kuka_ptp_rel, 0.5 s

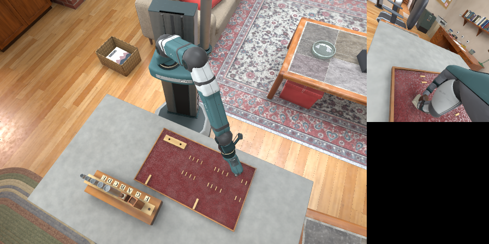R joints -42 53 88 1 9, 535 460 39, -5 7 -100, 81 58 0, 5, tips 15 32 124, 16 59 125, 7 44 70. Torso joints 700. Base. Camera 861 331 1154, -42 -15 -89, -24 97 -5

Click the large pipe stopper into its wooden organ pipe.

PTP_REL {A1 0.09, A2 -0.07, A3 0.21, A4 -0.30, A5 1.16}
GRIP(0.0)
